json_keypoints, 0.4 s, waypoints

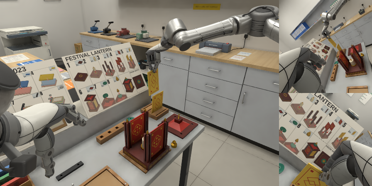R 765 -232 264, 1 0 -100, 100 6 1, 0, tips 18 44 134, 18 57 135, 7 47 73, -11 44 65. L 522 352 304, 17 -29 -94, -48 81 -34, 104, tips 9 10 133, 25 -112 135, 6 -113 135, -11 -113 131. Base. Camera 187 463 584, 63 -64 -45, -72 -69 -2
{"right": {"points": [764.4, -232.1, 383.8, 755.3, -232.7, 263.7, 775.3, -231.5, 263.8], "thumb": [17.6, 44.4, 133.7], "index": [18.2, 56.8, 135.4], "middle": [6.7, 47.4, 73.4], "ring": [-10.5, 43.6, 65.1]}, "left": {"points": [501.3, 387.1, 416.7, 492.4, 402.2, 282.8, 551.3, 301.8, 324.8], "thumb": [8.8, 10.0, 133.1], "index": [24.9, -112.4, 134.9], "middle": [6.5, -112.7, 135.3], "ring": [-11.4, -113.2, 131.3]}, "base": [0.0, 0.0, 0.000]}

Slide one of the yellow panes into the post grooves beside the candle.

{"right": {"points": [734.1, -181.4, 415.5, 725.6, -182.9, 295.4, 744.4, -176.2, 295.7], "thumb": [21.1, 74.4, 118.7], "index": [23.8, 26.7, 118.6], "middle": [6.7, 47.9, 68.4], "ring": [-10.6, 45.0, 61.1]}, "left": {"points": [501.1, 386.6, 416.8, 492.6, 402.1, 283.0, 551.0, 301.4, 324.8], "thumb": [8.8, 9.9, 133.1], "middle": [6.5, -112.6, 135.3], "ring": [-11.4, -113.1, 131.3]}, "base": [0.0, 0.1, -0.001]}
